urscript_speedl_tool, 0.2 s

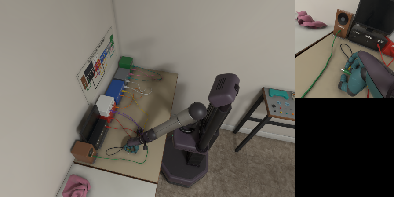R -130 1220 497, -25 91 -33, -96 -18 23, 9, tips 18 30 106, 18 64 108, 6 43 74, -10 40 66, -21 39 60. Base. Camera 1220, 0 78 63, 100 0 0

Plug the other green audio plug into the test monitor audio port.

speedl(in_tool([-0.020, -0.006, -0.009, 0.00, 0.00, 0.00]), a=5)
rq_move(231)
set_thumb([0.000, 0.000, 0.000])
set_index([0.000, 0.000, 0.000])
set_middle([0.000, 0.000, 0.000])
set_ring([0.000, 0.000, 0.000])
set_little([0.000, 0.000, 0.000])
set_base([0.000, 0.000, 0.00])
